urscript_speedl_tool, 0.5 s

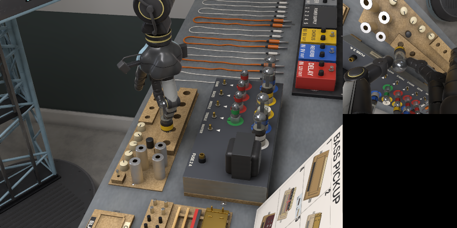R -65 737 1040, 0 100 0, -37 0 93, 25, tips 0 -26 175, 30 109 169, 0 23 177, -30 110 168. Camera 867, -4 59 80, 100 7 0

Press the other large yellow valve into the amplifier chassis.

speedl(in_tool([-0.181, -0.035, -0.118, 0.01, -0.01, -0.08]), a=5)
rq_move(237)
set_thumb([0.000, 0.000, 0.000])
set_index([0.000, -0.010, 0.006])
set_middle([0.000, 0.000, 0.000])
set_ring([0.000, -0.017, 0.011])
